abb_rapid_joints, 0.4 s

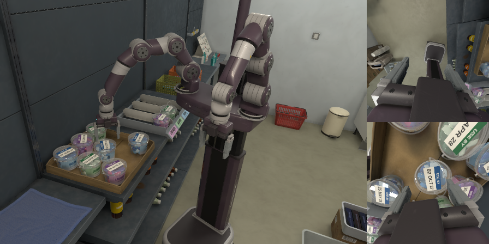R joints 29 35 51 64 1 30 -88, 429 -390 140, 1 0 -100, 85 -52 0, 94. L joints 2 21 -2 123 0 38 -2, 397 199 342, 0 0 -100, 0 -100 0, 94. Torso joints 970. Base. Camera 1147 575 905, -72 -50 -49, -61 79 9
T_ROB_R: MoveAbsJ [28.8,34.8,51.3,63.7,0.6,29.9,-87.9], vmax, fine, tool0;
T_ROB_R: g_MoveTo 93.8;
T_ROB_L: MoveAbsJ [1.7,21.3,-1.8,122.9,0.0,37.6,-1.7], vmax, fine, tool0;
T_ROB_L: g_MoveTo 94.0;
Set_torso [970.3];
Set_base [0.0,0.0,0.0];

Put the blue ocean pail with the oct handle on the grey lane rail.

T_ROB_R: MoveAbsJ [29.0,36.8,50.2,60.2,0.6,32.8,-88.0], vmax, fine, tool0;
T_ROB_R: g_MoveTo 52.3;
T_ROB_L: MoveAbsJ [1.7,21.6,-1.9,122.7,0.0,37.6,-1.7], vmax, fine, tool0;
Set_base [0.1,0.0,0.0];
